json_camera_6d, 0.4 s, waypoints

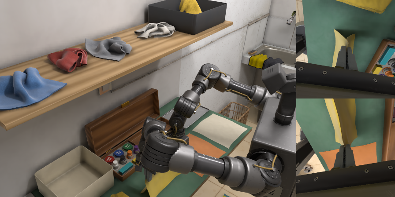R 138 274 1383, 0 86 52, -75 -34 56, 3. L 1 357 1248, 0 85 52, -75 -34 57, 2. Base. Camera 1060, 0 -86 -52
{"right": {"position": [0.138, 0.274, 1.383], "rotation": [-0.660, 0.387, -0.644, -0.752, -0.342, 0.564], "gripper": 0.003}, "left": {"position": [0.001, 0.357, 1.248], "rotation": [-0.661, 0.391, -0.640, -0.750, -0.343, 0.565], "gripper": 0.002}, "base": [0.000, 0.000, 0.000]}

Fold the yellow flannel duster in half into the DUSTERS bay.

{"right": {"position": [0.130, 0.234, 1.378], "rotation": [-0.660, 0.392, -0.641, -0.750, -0.399, 0.527], "gripper": 0.002}, "left": {"position": [-0.007, 0.317, 1.243], "rotation": [-0.663, 0.389, -0.640, -0.747, -0.402, 0.529], "gripper": 0.002}, "base": [0.000, 0.000, 0.000]}
